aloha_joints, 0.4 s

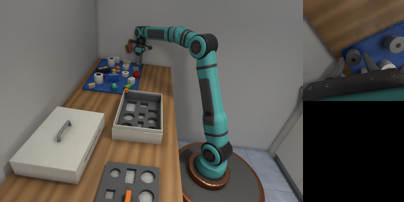R joints 37 24 79 0 77 -37, 722 -498 861, 0 0 -100, 0 100 0, 56. Base. Camera 322 850 1442, 16 -82 -55, -96 -26 12
[0.646, 0.413, 1.381, 0.001, 1.346, -0.645, 0.50, 0.000, 0.000, 0.000]

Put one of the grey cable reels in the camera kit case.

[0.646, 0.413, 1.382, 0.001, 1.346, -0.645, 0.36, 0.000, 0.000, 0.000]
